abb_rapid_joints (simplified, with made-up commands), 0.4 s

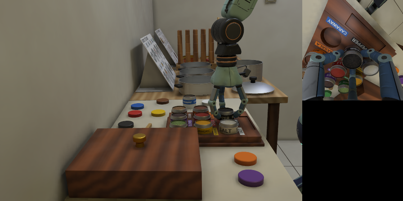R joints -21 9 134 -8 28 -78, 292 124 62, 0 1 -100, -26 96 1, 47, tips 0 -32 145, 26 15 145, -27 16 145. Torso joints 193. Base. Camera 299 1046 367, 23 -93 -27, -97 -23 -6
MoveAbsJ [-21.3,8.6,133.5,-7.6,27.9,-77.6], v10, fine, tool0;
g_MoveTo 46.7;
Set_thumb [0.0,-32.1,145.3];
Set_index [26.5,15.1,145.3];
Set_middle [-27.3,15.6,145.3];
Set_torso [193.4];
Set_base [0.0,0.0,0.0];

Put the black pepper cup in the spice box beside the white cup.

MoveAbsJ [-21.3,10.6,134.0,-8.2,25.4,-76.9], v40, fine, tool0;
g_MoveTo 49.1;
Set_thumb [0.0,-34.7,145.4];
Set_index [28.2,16.5,145.4];
Set_middle [-29.1,17.0,145.4];
Set_base [-0.2,-0.1,0.0];
